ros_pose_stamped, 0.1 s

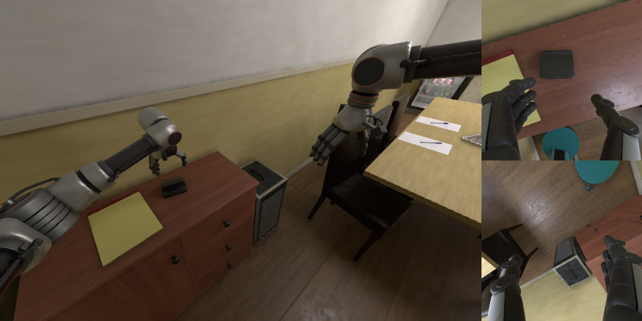R 508 -384 354, 0 0 -100, 0 100 0, 126, tips 0 -75 145, 23 74 147, 0 74 147, -23 74 147. L 758 171 195, 28 6 -96, 16 -99 -2, 89, tips 0 57 146, 23 -49 147, 0 -49 147, -23 -49 147. Base. Camera 136 -16 646, 79 -15 -59, -18 -98 0
right_pose: {position: {x: 0.5077, y: -0.3839, z: 0.3536}, orientation: {x: 0.000, y: 1.000, z: -0.001, w: 0.000}}
right_gripper: {position: 0.1261}
right_thumb: {thumb_x: 0.0000, thumb_y: -0.0753, thumb_z: 0.1451}
right_index: {index_x: 0.0230, index_y: 0.0736, index_z: 0.1467}
right_middle: {middle_x: 0.0000, middle_y: 0.0736, middle_z: 0.1467}
right_ring: {ring_x: -0.0230, ring_y: 0.0736, ring_z: 0.1467}
left_pose: {position: {x: 0.7579, y: 0.1713, z: 0.1950}, orientation: {x: -0.986, y: -0.076, z: -0.145, w: 0.019}}
left_gripper: {position: 0.0886}
left_thumb: {thumb_x: 0.0000, thumb_y: 0.0574, thumb_z: 0.1457}
left_index: {index_x: 0.0230, index_y: -0.0489, index_z: 0.1469}
left_middle: {middle_x: 0.0000, middle_y: -0.0489, middle_z: 0.1469}
left_ring: {ring_x: -0.0230, ring_y: -0.0489, ring_z: 0.1469}
base: {forward: 0.0000, left: 0.0000, turn_left: 0.000}

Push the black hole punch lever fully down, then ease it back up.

right_pose: {position: {x: 0.5076, y: -0.3837, z: 0.3537}, orientation: {x: 0.000, y: 1.000, z: 0.000, w: 0.000}}
left_pose: {position: {x: 0.7925, y: 0.1767, z: 0.1674}, orientation: {x: -0.972, y: -0.106, z: -0.208, w: 0.029}}
left_gripper: {position: 0.0717}
left_thumb: {thumb_x: 0.0000, thumb_y: 0.0494, thumb_z: 0.1447}
left_index: {index_x: 0.0230, index_y: -0.0379, index_z: 0.1469}
left_middle: {middle_x: 0.0000, middle_y: -0.0379, middle_z: 0.1469}
left_ring: {ring_x: -0.0230, ring_y: -0.0379, ring_z: 0.1469}
base: {forward: -0.0001, left: -0.0001, turn_left: 0.000}
